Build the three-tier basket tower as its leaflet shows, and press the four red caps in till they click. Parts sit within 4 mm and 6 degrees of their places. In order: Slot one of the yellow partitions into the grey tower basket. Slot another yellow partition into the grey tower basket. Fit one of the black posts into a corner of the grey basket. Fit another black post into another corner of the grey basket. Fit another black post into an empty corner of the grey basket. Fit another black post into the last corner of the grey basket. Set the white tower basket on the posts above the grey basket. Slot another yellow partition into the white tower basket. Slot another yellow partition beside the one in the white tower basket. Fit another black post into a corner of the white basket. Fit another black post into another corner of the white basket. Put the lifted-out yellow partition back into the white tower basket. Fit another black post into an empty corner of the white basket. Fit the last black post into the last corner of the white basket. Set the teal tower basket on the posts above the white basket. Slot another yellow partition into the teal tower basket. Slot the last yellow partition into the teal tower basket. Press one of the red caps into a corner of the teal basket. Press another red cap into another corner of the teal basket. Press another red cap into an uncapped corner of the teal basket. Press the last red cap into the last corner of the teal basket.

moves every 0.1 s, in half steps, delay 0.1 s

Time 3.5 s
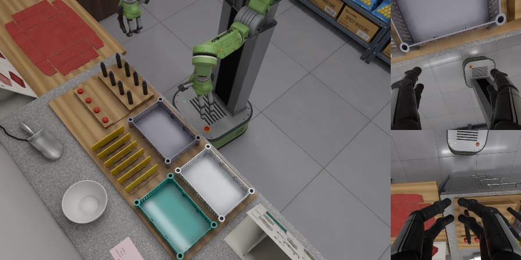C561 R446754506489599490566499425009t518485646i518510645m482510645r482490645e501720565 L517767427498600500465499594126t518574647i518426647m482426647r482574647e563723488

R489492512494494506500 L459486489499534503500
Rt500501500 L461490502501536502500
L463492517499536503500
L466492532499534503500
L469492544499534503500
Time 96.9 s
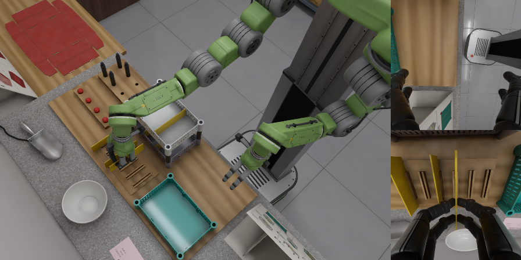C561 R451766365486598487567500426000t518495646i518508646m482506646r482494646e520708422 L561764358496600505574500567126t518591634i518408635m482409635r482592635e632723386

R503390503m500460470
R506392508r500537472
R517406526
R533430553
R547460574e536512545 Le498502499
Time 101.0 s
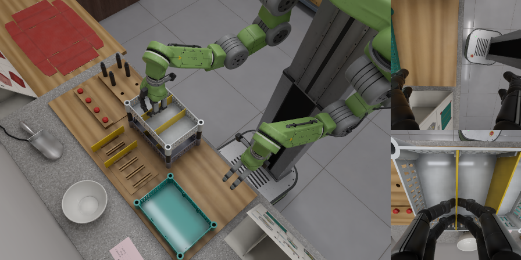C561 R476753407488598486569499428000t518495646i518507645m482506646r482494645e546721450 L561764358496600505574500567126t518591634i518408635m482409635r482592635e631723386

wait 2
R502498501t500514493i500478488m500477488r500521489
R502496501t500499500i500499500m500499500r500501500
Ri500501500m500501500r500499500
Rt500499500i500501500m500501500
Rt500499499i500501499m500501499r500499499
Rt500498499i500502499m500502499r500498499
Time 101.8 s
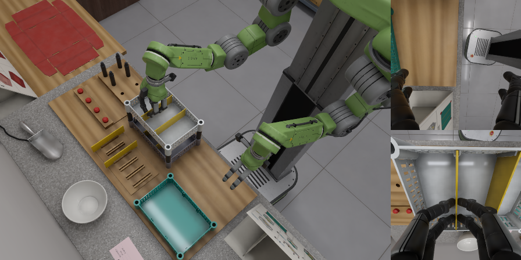C561 R476753407488598486569499428002t518492646i518510646m482509647r482491646e546721450 L561764358496600505574500567126t518591634i518408635m482409635r482592635e631723386

Rt500493500i500506500m500506500r500494500
Ri500506501m500506500r500494501
Ri500504501
Rt500497500m500503500r500497500
Rt500493500i500506500m500507500r500492500
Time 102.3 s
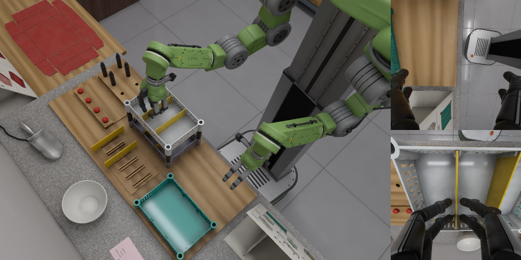C561 R476753407488598486569499428014t518485646i518516646m482515646r482485646e546721450 L561764358496600505574500567126t518591634i518408635m482409635r482592635e631723386

R501494503t500493500m500507500
R501474503500502500500i500505500
R503452503499506502500
R499442510501518504500
R493446521500530506500
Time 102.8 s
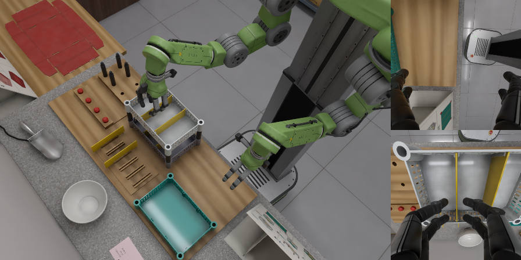C561 R475743408484598488562500422027t518478646i518521646m482522646r482478646e545717450 L561764358496600505574500567126t518591634i518408635m482409635r482592635e631723386

R483464539499534508500
R474484555499536508500e503498516 Le498502499
R467502569499536508500
R465512575499536508500
R463514576501536509500
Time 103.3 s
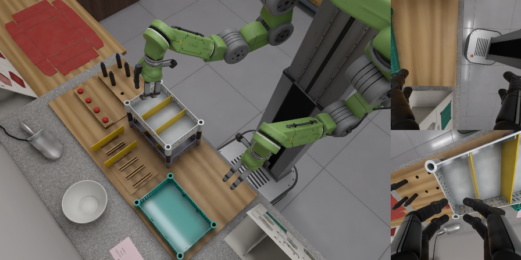C561 R468741423475596493535503407027t518478646i518522646m482522646r482478646e546718454 L561764358496600505574500567126t518591634i518408635m482409635r482592635e631723386

R463514576501536509500 Le502494501
R463514576501536511500
R463514576501536511500
R465514577499534508500
R465514577499536508500
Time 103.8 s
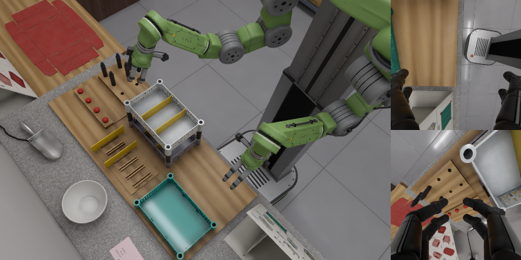C561 R457745444466594503502504400027t518478646i518522646m482522646r482478646e543724459 L561764358496600505574500567126t518591634i518408635m482409635r482592635e631722386

R463514576501536511500
R463512574501536511500
R464514572501536509500
R467520569501536509500
R473528558501534511500
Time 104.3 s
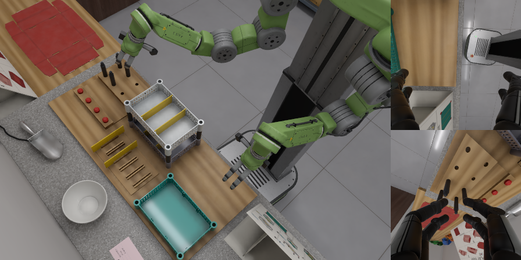C561 R446750465462591515468502405027t518478646i518522646m482522646r482478646e538727463 L561764358496600505574500567126t518591634i518408635m482409635r482592635e631722386

R480536544501532511500
R489536526500526506500
R496532511501518504500
R501518503501510504500
hold
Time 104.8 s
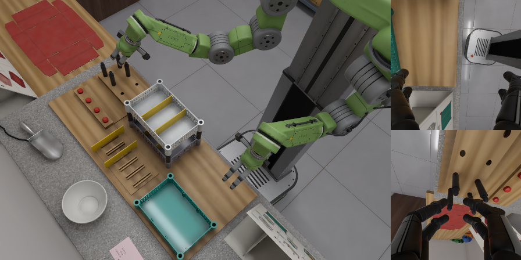C561 R442759472461589523449500414027t518478646i518522646m482522646r482478646e538731463 L561764358496600505574500567126t518591634i518408635m482409635r482592635e632722386

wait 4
R503498499
hold
R503498499
hold
hold
R501512503
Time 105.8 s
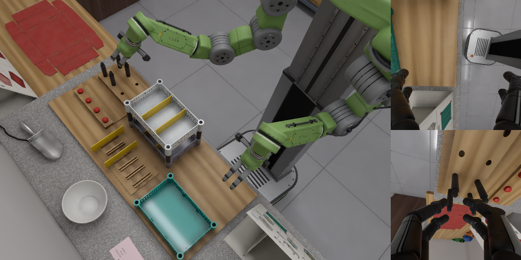C561 R442759472461589523449500414027t518478646i518522646m482522646r482478646e539732463 L561764358496600505574500567126t518591634i518408635m482409635r482592635e631722386

R501526504
R501532503
R502532501
R504530499
R504524499
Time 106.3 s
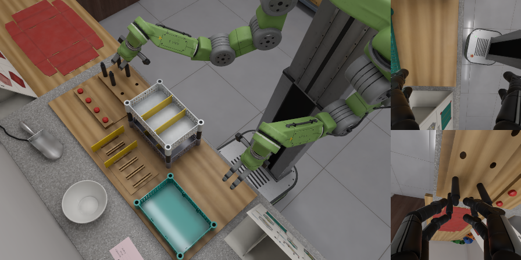C561 R442766472461589523449500414027t518478646i518522646m482522646r482478646e540735464 L561764358496600505574500567126t518591634i518408635m482409635r482592635e631722386

R503514499
hold
hold
hold
R504498501t500504500i500496500m500496500r500505500
hold
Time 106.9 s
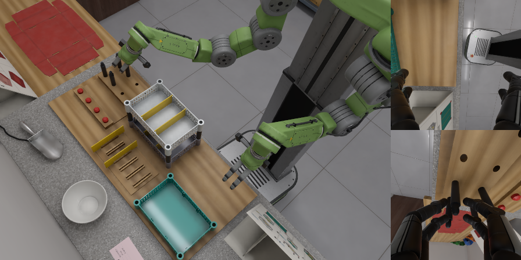C561 R442769472461589523449500414026t518479646i518521646m482521646r482479646e541735464 L561764358496600505574500567126t518591634i518408635m482409635r482592635e631722386

Rt500504500i500496500m500496500
Rt500504500i500495500m500496500r500505500
Rt500504500m500496500
Rt500508497i500488496m500488496r500512496
Rt500518492i500473487m500474488r500526487
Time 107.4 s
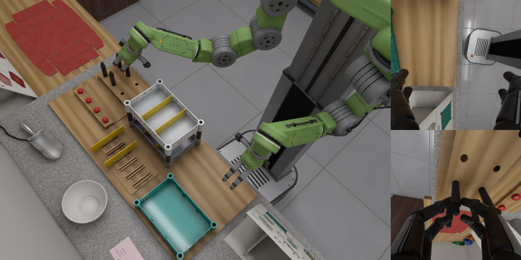C561 R442769472461589523449500414014t518485646i518515646m482510644r482491644e541735464 L561764358496600505574500567126t518591634i518408635m482409635r482592635e631722386

Rt500523488i500466480m500470482r500530482
R502484501t500519491i500472485m500482490r500518490
R502460501t500518493i500475488m500485493r500515493
R503432499500496500500t500516493i500477489m500487494r500513494
R503410499500488500500t500514494i500479491m500489495r500511495
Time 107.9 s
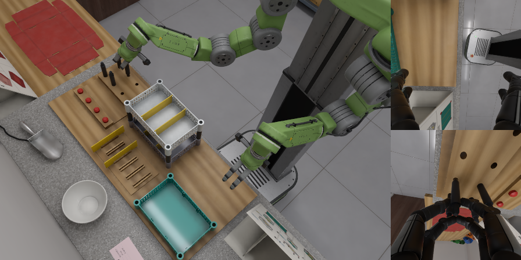C561 R442761472460589523450500413012t518486646i518514646m482506643r482495643e539733464 L561764358496600505574500567126t518591634i518408635m482409635r482592635e631722386

R506398496500484500500t500513495i500482492m500491496r500509496
R509396490501482498500t500511496i500484494m500493498r500507498
R514398477501480498500t500510496i500486494m500495498r500505498
R520406458500478500500t500509497i500488496m500497499r500504499
R528420440500478500500t500507497i500490496m500499499r500501499
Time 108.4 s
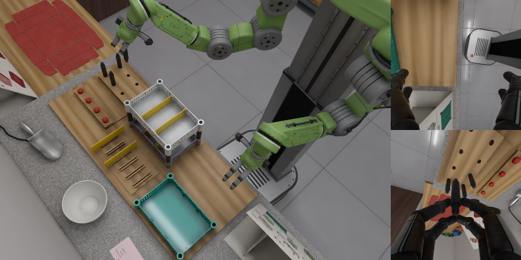C561 R445734467457589516466500406013t518485646i518515646m482507644r482494644e535722463 L561764358496600505574500567126t518591634i518408635m482409635r482592635e631722386

R537438426501478498500t500506498i500491497m500500499r500499500
R542458415501478498500t500505498i500493497m500501500r500498500
R545474407498480499500i500493498m500501501
R545488405498482499500
R545496405501482498500t500506498i500490497m500498500r500502500
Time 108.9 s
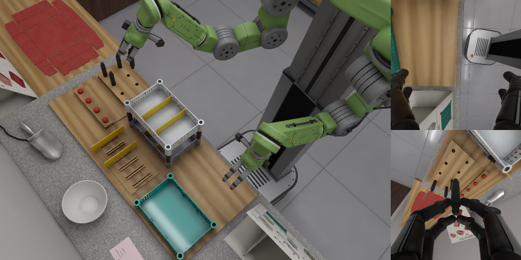C561 R455724443454589507485500401014t518485646i518516647m482508644r482492644e540718456 L561764358496600505574500567126t518591634i518408635m482409635r482592635e631722386

R546500403501482498500
R546500403498482499500m500498499
R545500405498482499500i500492497m500500499r500501500
R545498405498482499500t500505498i500493498m500502500r500499500
R547498406498484499500t500504499i500495498m500503501r500497501
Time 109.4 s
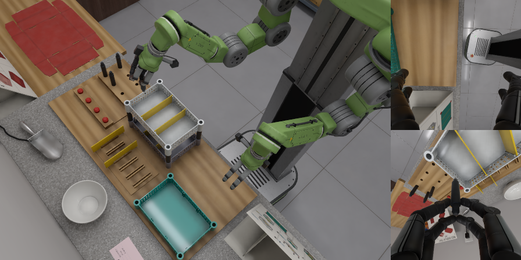C561 R467724417454589500501500400014t518485647i518515647m482508644r482493644e546718448 L561764358496600505574500567126t518591634i518408635m482409635r482592635e631722386

R545498407500484500500
R545500407500482500500i500494498
R545500407498482499500
R545498407498482499500
R545498407498484499500
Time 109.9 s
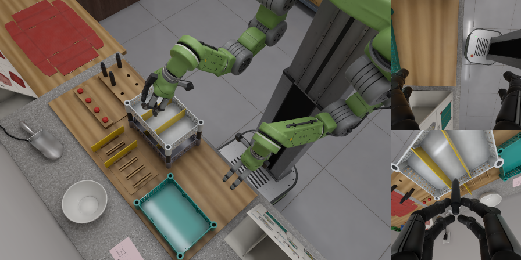C561 R479724391455589493517501401015t518485647i518516647m482510645r482491645e548717439 L561764358496600505574500567126t518591634i518408635m482409635r482592635e631722386

R545500407498484499500
R543500411498482499500t500503498i500495498m500501500
R535506429498484499500r500499500
R523514455498488499500
R512516476498492499500t500506498i500491497m500496499r500503499
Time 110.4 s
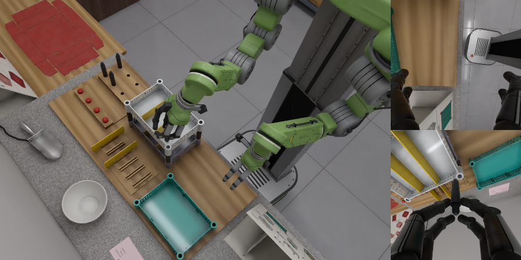C561 R489726369457589487530500405015t518484646i518515646m482511645r482490645e549717429 L561764357496600505574500567126t518591634i518408635m482409635r482592635e632722386

Rt500510497i500486495m500491497r500509496
R501500503t500513495i500482492m500487494r500513494
Rt500512495i500483493m500491496r500509496
Rt500509497i500486495m500495498r500505498
Rt500508497i500488496m500498499r500503499
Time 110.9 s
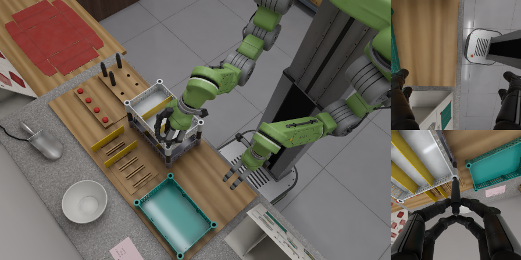C561 R489727368457589485532500405014t518485646i518515647m482507644r482494644e550718429 L561764358496600505574500567126t518591634i518408635m482409635r482592635e632722386

Rt500507498i500490497m500499500r500501500
Rt500506498i500491497m500501500r500499500
R501498504t500505498i500492497m500501500
Rt500504499i500494498m500502501r500498501
Rt500503499i500495498m500503501r500497501
Rm500502501r500498501
R502500501m500502501r500498501
